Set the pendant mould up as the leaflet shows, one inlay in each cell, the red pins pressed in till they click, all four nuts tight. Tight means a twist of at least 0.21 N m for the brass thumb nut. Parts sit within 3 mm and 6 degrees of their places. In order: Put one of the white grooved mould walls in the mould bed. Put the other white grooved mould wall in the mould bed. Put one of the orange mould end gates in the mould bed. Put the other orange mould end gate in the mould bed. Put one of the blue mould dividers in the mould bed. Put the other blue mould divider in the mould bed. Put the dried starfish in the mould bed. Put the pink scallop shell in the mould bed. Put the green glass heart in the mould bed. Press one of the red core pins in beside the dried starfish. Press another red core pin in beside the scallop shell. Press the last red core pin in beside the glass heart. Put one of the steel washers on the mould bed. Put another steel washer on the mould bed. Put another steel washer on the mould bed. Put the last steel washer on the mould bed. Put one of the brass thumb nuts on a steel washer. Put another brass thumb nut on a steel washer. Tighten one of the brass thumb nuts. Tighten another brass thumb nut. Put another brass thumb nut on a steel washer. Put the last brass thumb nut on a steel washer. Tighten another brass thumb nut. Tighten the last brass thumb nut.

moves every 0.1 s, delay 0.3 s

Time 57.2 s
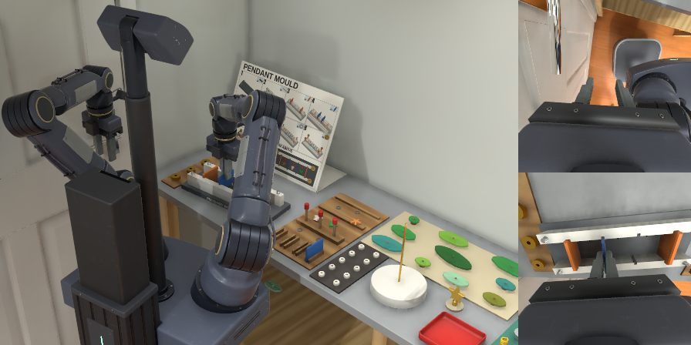C531 R473794727500600500579500439004e501705660 L392757695501600500579499438041e370686621

R500505498
R500503498
hold
hold
hold
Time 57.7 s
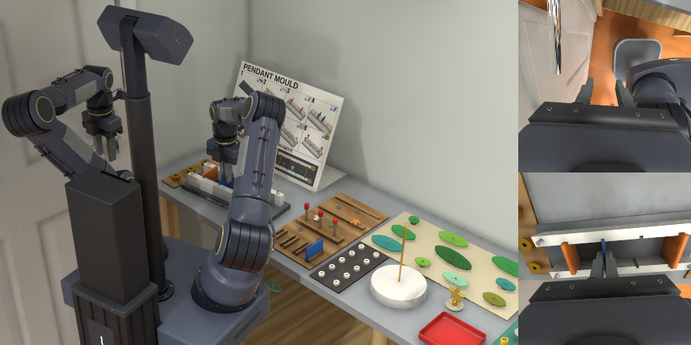C531 R473796727500600500579500439004e501706661 L392757695501600500579499438041e370686621

R501499499500500500514
hold
hold
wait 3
R500497499
R500491498e504498498
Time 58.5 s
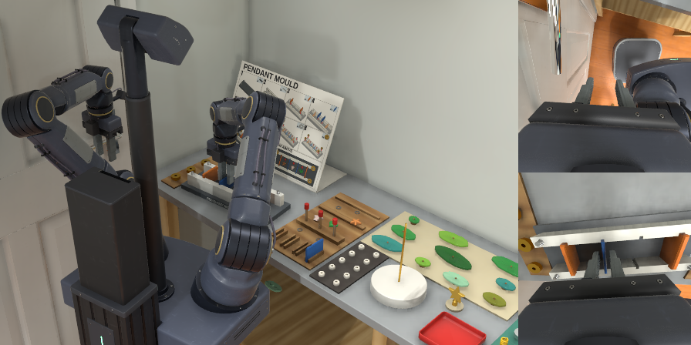C531 R473796727500600500579500439018e501706661 L392757695501600500579499438041e370686621

R500482498
R501472499
R503468495
R508471487
R518481475500501500500
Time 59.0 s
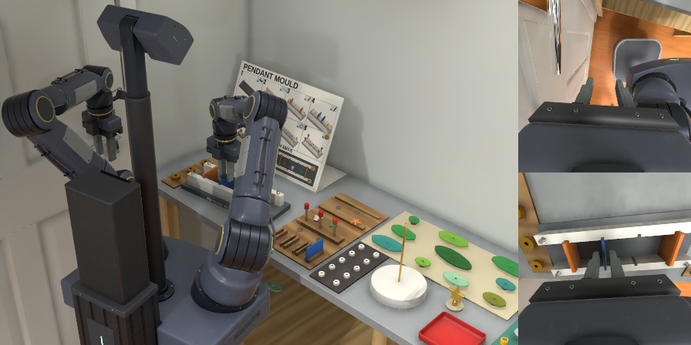C531 R473792727500600500579500439018e502704660 L393757695501600500579499438041e370686621

R528492463500502500500
R535500455500502500500
R538504451500502500500
R538505450500502500500
R538505450500503500500
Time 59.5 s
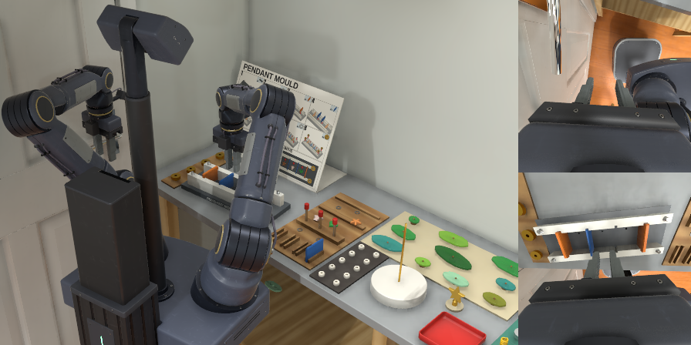C531 R482782715500600500578500437018e510692645 L392757695501600500579499438041e370686621

R538505450
R537506451499502500500
R538506450499503500500
R538505450
R538505450500502500500
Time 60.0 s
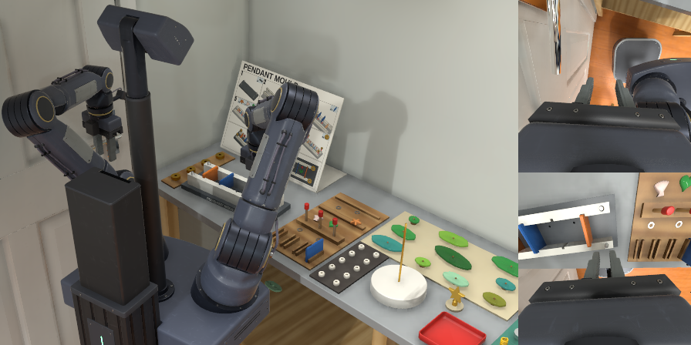C531 R503785689500600501576501434018e521684623 L393757695501600500579499438041e370686621

R539506449500503500500
R536505452
R535505453499502500500
R530504460499502500500
R522503472
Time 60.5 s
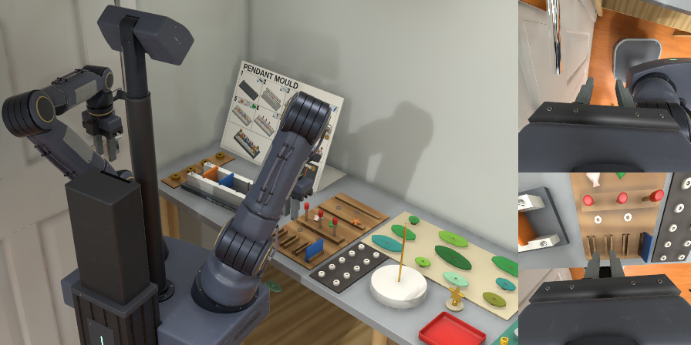C531 R523788663500600501572501431018e523680600 L393757695501600500579499438041e370686621

R512501485499501499500
R505500494
hold
hold
hold
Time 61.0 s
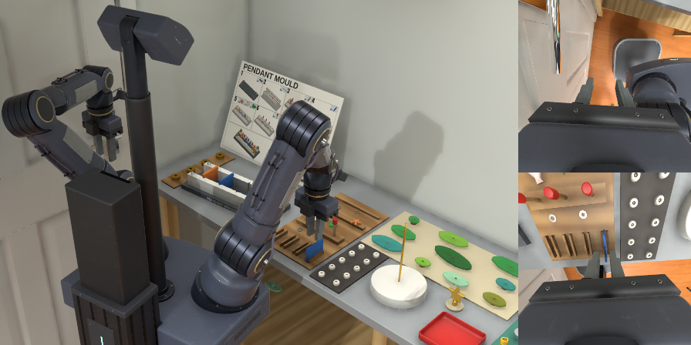C531 R535790648500600500570500429018e521679591 L393757695500600500579500438041e370686621

hold
R499501501
hold
hold
hold
R500503500
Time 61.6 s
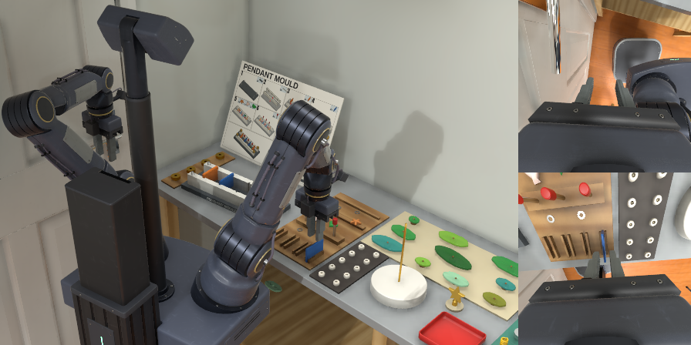C531 R535790648500600500570500429018e521679592 L393757695500600500579500438041e370686621

R500507500
R500512500
R500515500
R500515500
R500513500
R500509500
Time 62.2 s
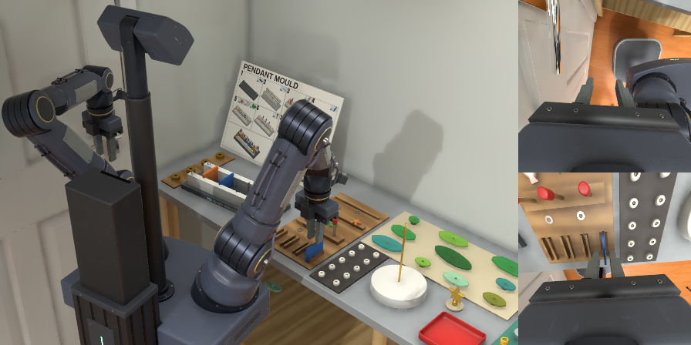C531 R535794648500600500570500429018e524680595 L393757695500600500579500438041e370686621

R500506500
hold
hold
hold
R500499499501500500482
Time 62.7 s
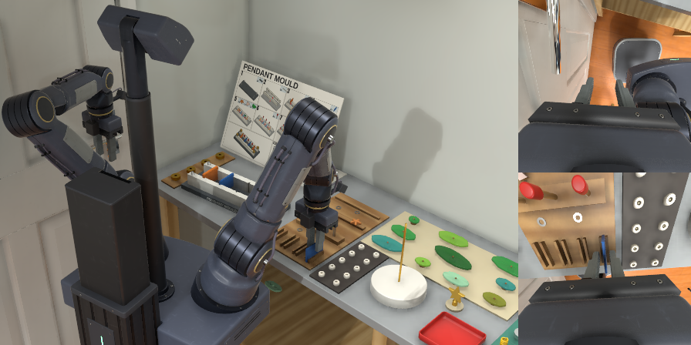C531 R535800648500600500570500429018e526681599 L393757695500600500579500438041e370686621

hold
R499500500
R499500500
hold
hold
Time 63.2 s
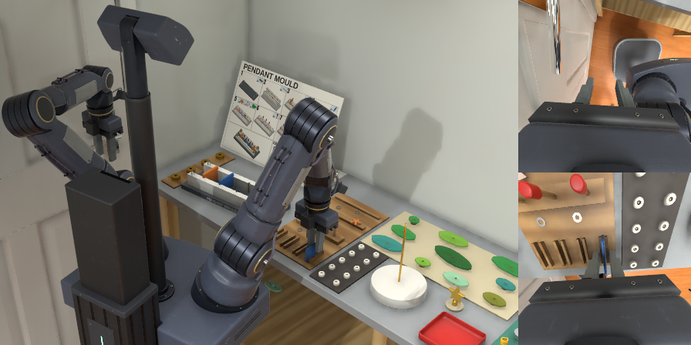C531 R535800648500600501570500429016e526681599 L393757695500600500579500438041e370686621

hold
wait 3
R500494500
R499487501
R495480506500499500500
R490476514
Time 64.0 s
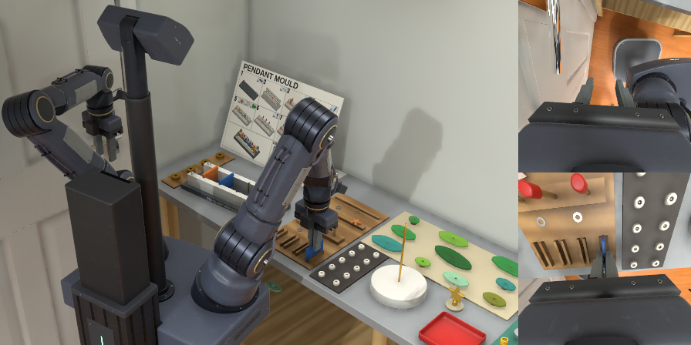C531 R535799648500600500570500429004e525681598 L393757695500600500579500438041e370686621

R480479528500499500500
R471486539500498500500
R467490546500497500500e507505533
R465491549500497500500e505507538
R465492549500498501500
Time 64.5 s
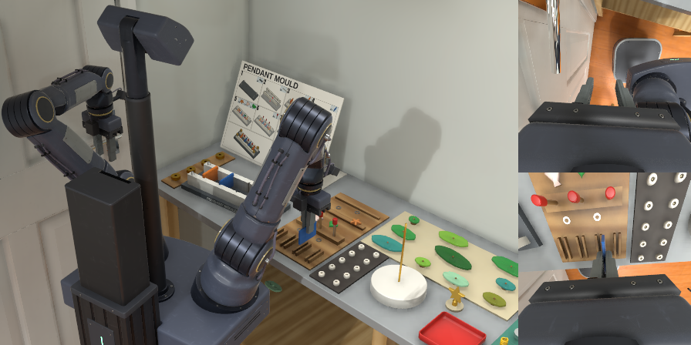C531 R527789659500600500572500430004e523680600 L393757695500600500579500438041e370686621

R464491549500498501500
R465491549501497500500
R465491549501497500500
R465491548501497500500
R465491549
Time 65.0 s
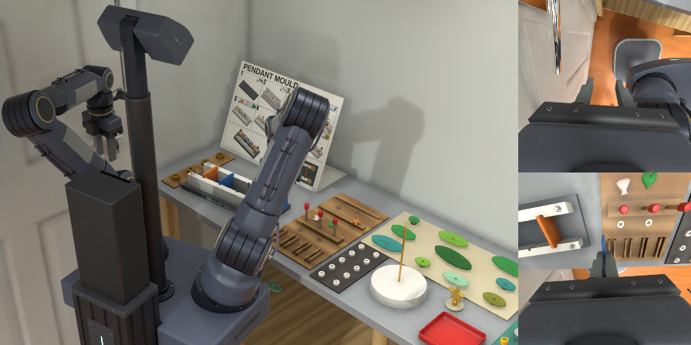C531 R508784686500600499575500434004e522684621 L393757695500600500579500438041e370686621

R465492548501498500500
R467494545501497500500
R476503533
R485512520
R493514509
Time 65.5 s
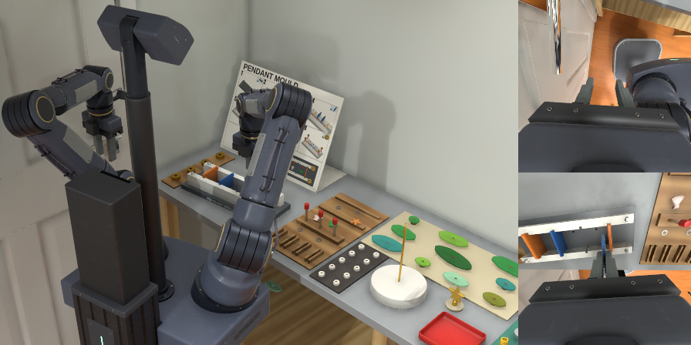C531 R488780714500600500579500438004e513692643 L392757695500600500579500438041e370686621

R499512502
R501506499
hold
hold
hold
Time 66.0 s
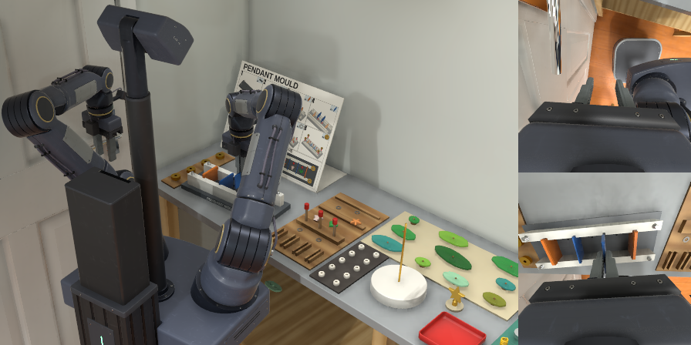C531 R485786718500600500579500438004e510696650 L393757695500600500579500438041e370686621

hold
R501500498
hold
R501499498
hold
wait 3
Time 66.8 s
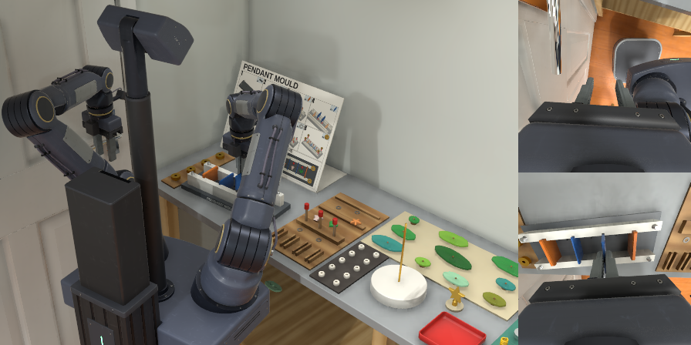C531 R486786717500600500579500438004e510696650 L392757695500600500579499438041e370686621

R500500499
R500501499
R500502499
R500503498
R501503498
R501503499
R500503499
R500503499
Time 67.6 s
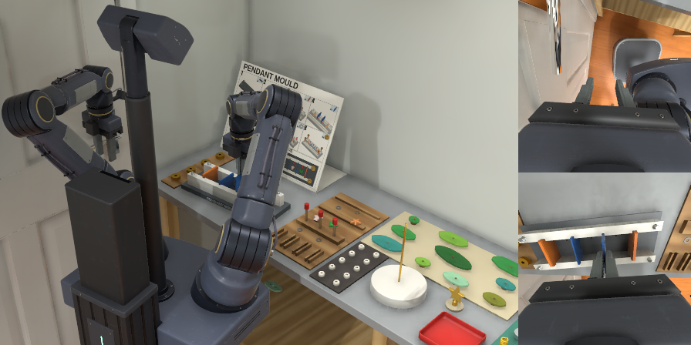C531 R485787717500600500579500438004e510696650 L392757695501600500579499438041e370686621

R500503499
R501503499499500500500
R501504499
R500505498
R500505498
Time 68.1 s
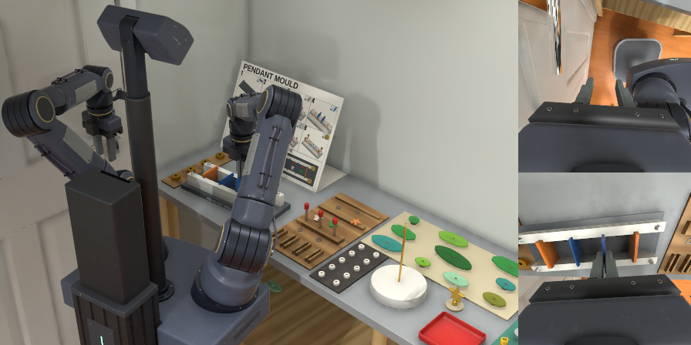C531 R486789717500600500579500438004e510697651 L392757695501600500579499438041e370686621

R500505499
R501505499
R500505499
R500505499
R500505498
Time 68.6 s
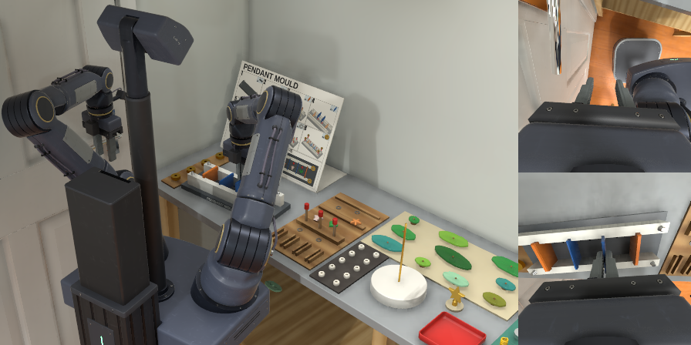C531 R486792717500600500579500438004e510698652 L392757695501600500579499438041e370686621

R500505498
R501505499
R501505499
R500504499
hold
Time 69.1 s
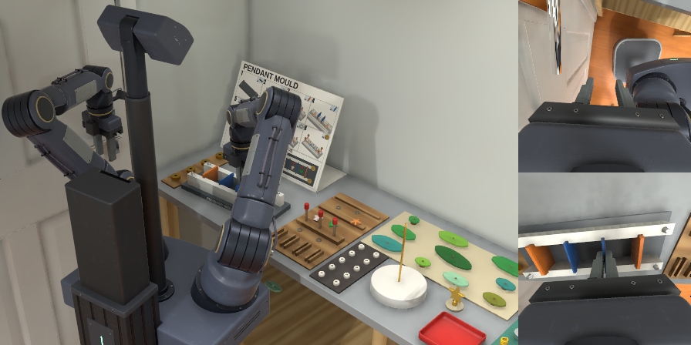C531 R485795717500600500579500438004e510699653 L392757695501600500579499438041e370686621

hold
R500500498500500500514
hold
hold
hold
hold
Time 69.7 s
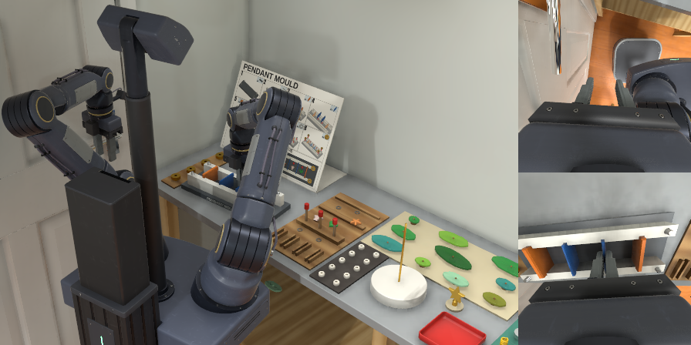C531 R486796717500600500579500438004e510700654 L392757695501600500579499438041e370686621

hold
R500494499
R500487499
R500476499e504493492
R502469499
R509470495
